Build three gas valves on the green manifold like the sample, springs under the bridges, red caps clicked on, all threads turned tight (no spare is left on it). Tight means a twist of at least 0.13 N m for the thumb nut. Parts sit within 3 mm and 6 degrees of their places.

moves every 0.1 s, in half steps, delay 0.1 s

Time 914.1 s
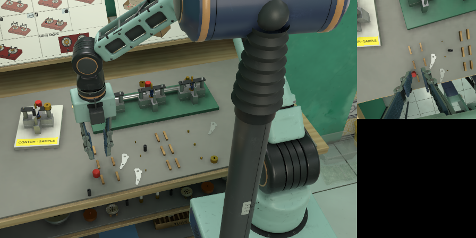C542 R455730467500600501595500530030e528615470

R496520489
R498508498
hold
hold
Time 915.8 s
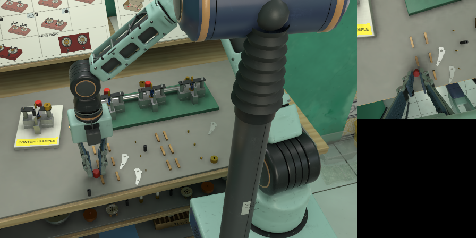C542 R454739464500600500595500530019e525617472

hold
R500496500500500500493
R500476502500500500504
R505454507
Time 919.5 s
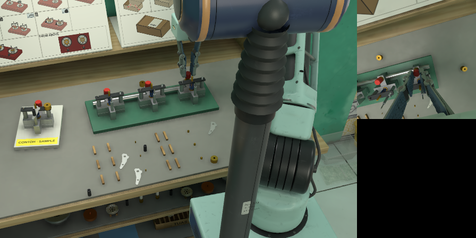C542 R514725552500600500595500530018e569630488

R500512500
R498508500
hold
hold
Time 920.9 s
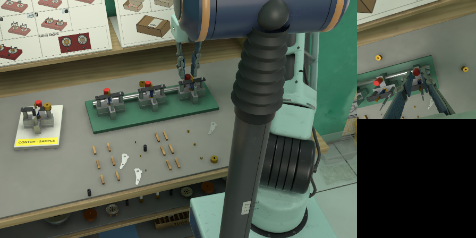C542 R514724552500600500595500530016e568629488

hold
R500502498
R500512500
R500526500
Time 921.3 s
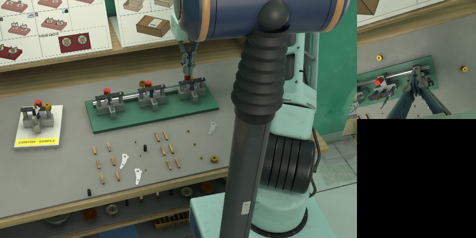C542 R514724552500600500595500530000e568629488

R500534500e507518509
R500544500
R500546500
R500542500
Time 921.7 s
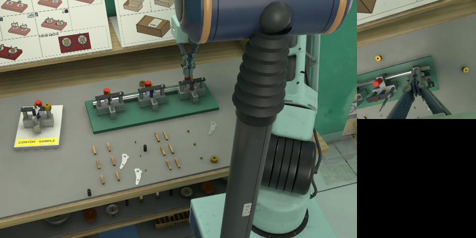C542 R514725552500600501595500530000e569630489

R500530500
R500514500
R500500500
R500490500498500502521
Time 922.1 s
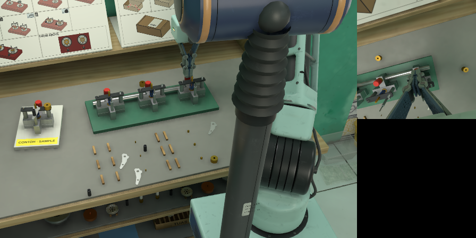C542 R514725552500600501595499530000e569630488

R500490500
R500494500
hold
hold
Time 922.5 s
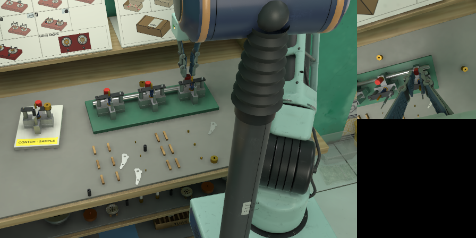C542 R514724552500600499595501530027e569630488

hold
R500502500
R500512500
R500522500500500498485
R500518500
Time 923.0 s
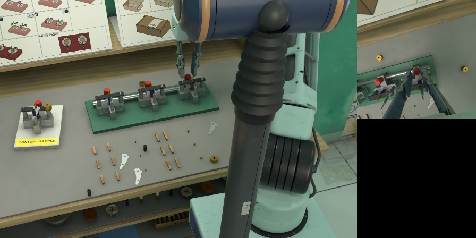C542 R514726552500600499595500530027e569631489

hold
hold
hold
hold
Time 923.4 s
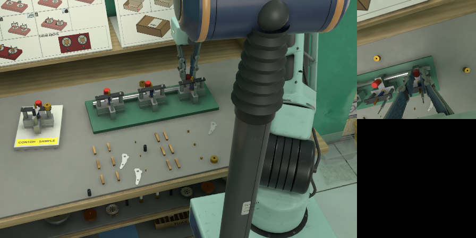C542 R514727552501600500595500530018e568631489

R500498500500500502493
R500496500500500502504
R500494500
hold
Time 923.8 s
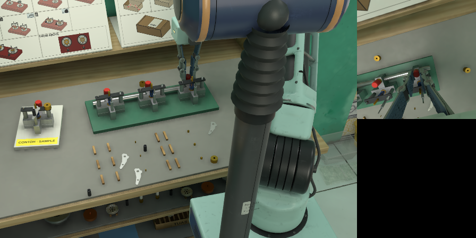C542 R514727552500600499595500530018e569631489

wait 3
R500494500502500500510
R500494500502500500509
hold
hold
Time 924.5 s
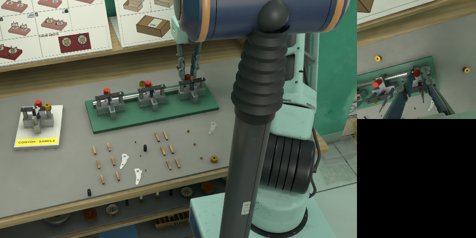C542 R514726552500600501595500530027e569630488

R500492498
R502472498500498500500
R518458501500484500504
R546454502500464500500e537490486
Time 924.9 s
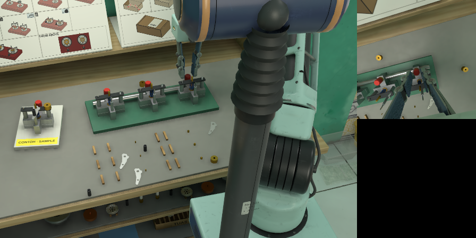C542 R515722552500600500595500532027e570628487

R569464502500446500500e556494483
R581486500500436500500e560500484
R579506499498434500500e559510486
R583518500500432500500e561516488
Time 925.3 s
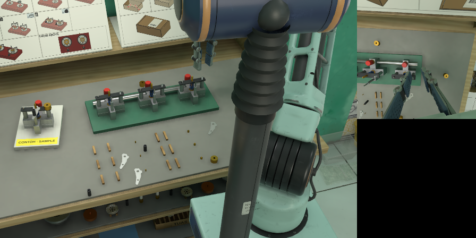C542 R530716552500600500573500568031e583628483

R583528500500432500500e563520488
R581534500500434500500e559526490
R579542499500434500500e559532490
R579552499500436498500e556538491
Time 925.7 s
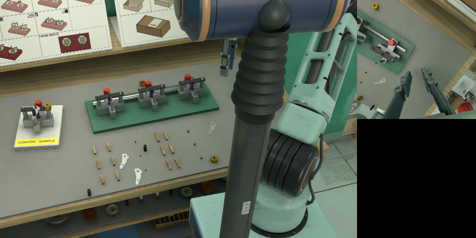C542 R548723552500600500531500595031e597633480

R563554501500448498500
R540550501500464500500
R522536500500482500500
R508522499
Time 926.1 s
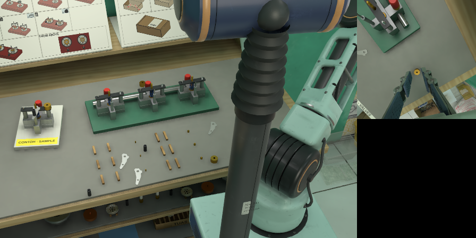C542 R559733552500600500499500600031e603639480

R500508500
R498502500500500500500
hold
hold
R502510500
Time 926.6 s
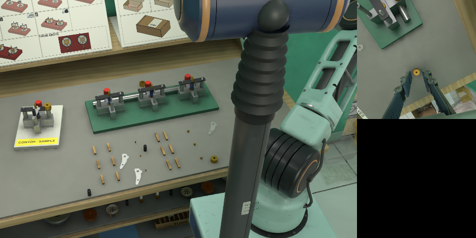C542 R560736552500600500496500600031e604640480

R502520500
R500522500
R500518500500500500469
R500510500
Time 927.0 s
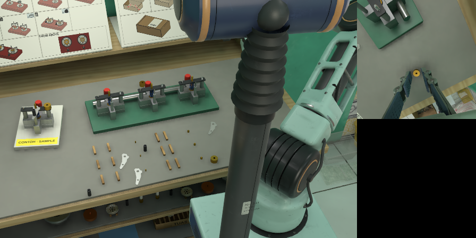C542 R561739552500600500496500600031e604642481

hold
hold
hold
hold
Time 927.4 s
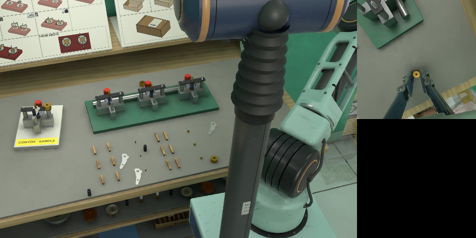C542 R561740552500600500496500600019e604642481

R498496500500498500500
R494478499500492500500
R486458498500482500500
R469446493500460500500e492484497
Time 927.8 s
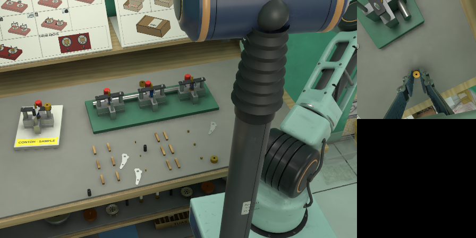C542 R560737552500600500491500600019e603640480

R451442490500438500500e490490500
R445446489500430500500e485492506
R443452488500426500500e482494509
R443458490500428500500e482498511
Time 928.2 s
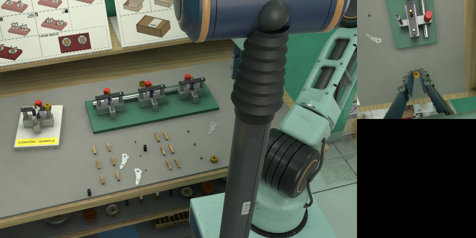C542 R549725549500600500448500585019e600638481

R443462490500428500500e480502513
R443464488500426500500e480502513
R445470489500428500500e479504515
R443476488500428500500e477508518
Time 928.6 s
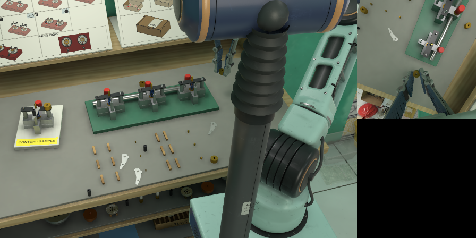C542 R537716547500600500410500544019e595638484

R447486489500432500500
R457502493500444502500
R468518495500460502500
R484520497500480502500
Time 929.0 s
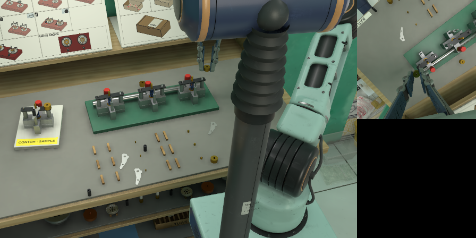C542 R526715545500600500400500500019e591641488

R496514497500494500500
R500508500
R500506500
hold
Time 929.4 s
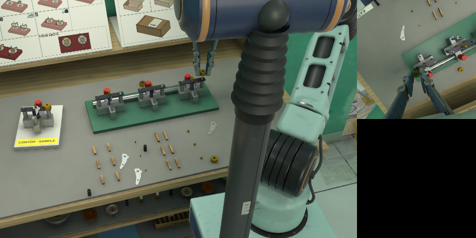C542 R525718545500600500400500494019e591642488

hold
hold
R500504502
R500510502
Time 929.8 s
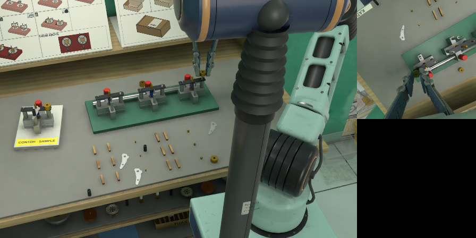C542 R525718545500600500400500494019e591642488

R500512500
R500508500
R502510500
R500512500
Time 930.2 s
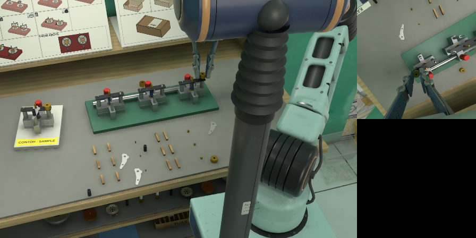C542 R525721545500600500400500494019e591643489

hold
R500504500
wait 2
R500504500500548500500e498494498
R500504500500598500500
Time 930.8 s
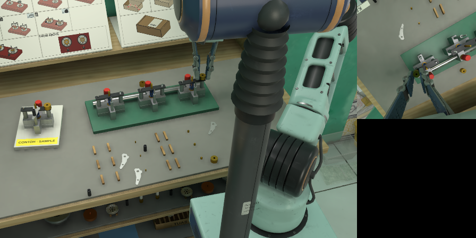C542 R525721545500600500400500499019e591643488

R500504500500614500500e489474492
R500504500500620500500
R500504500500618500500e483472491
R500504500498618500500
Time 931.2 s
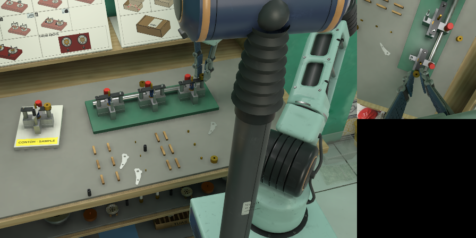C542 R525721545500600500434500575019e588636486

R500504500498616500500
R498504500498616498500e477470490
R498504500498618498500
R498504500498618500500e475472490
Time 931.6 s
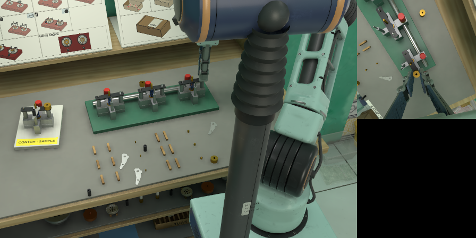C542 R525721545500600500517500599019e583629484

R498504500500616500500
R500504500500618500500e473474489
R500504502498618500500
R500502502498616500500
